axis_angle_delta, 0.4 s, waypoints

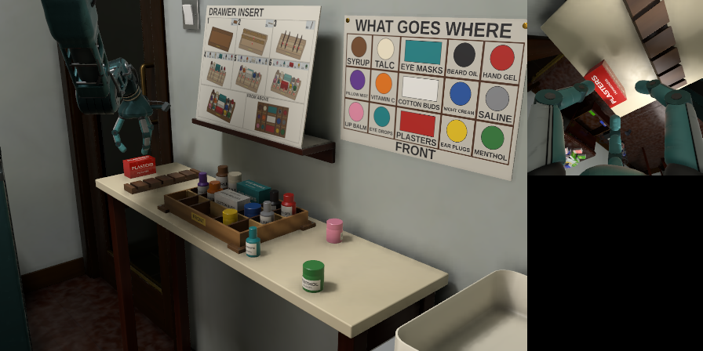R 305 485 913, -1 -2 -100, -76 -65 2, 69, tips 0 -43 153, 37 21 153, -37 22 153. Base. Camera -54 -1131 1335, 41 86 -31, 90 -44 -1

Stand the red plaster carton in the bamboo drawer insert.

position: -0.3 2.5 -1.2; rotation: 0.28 -0.17 0.94 4.0; gripper: 7.0; thumb: 0.0 0.0 0.0; index: 0.0 0.0 0.0; middle: 0.0 0.1 0.0
base: 0.0 0.0 0.0
